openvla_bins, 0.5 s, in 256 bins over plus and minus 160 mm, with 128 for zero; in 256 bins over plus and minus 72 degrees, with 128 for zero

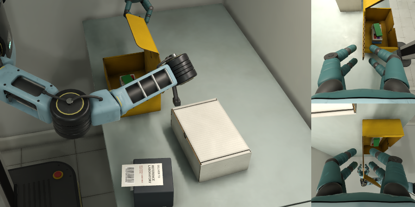R 28 -76 1281, -17 5 98, -97 17 -18, 28, tips 18 -22 131, 19 22 131, -19 22 131, -19 -22 131. L -58 -308 1537, 18 98 -2, -97 17 -18, 28, tips 19 22 131, 19 -22 131, -19 -22 131, -19 22 131. Base. Camera 1003, -1 -73 -68

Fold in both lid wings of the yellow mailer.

126 128 141 128 128 128 63 128 128 128 128 128 128 128 128 128 128 128 128 129 139 128 128 128 128 63 128 128 128 128 128 128 128 128 128 128 128 128 128 128 128
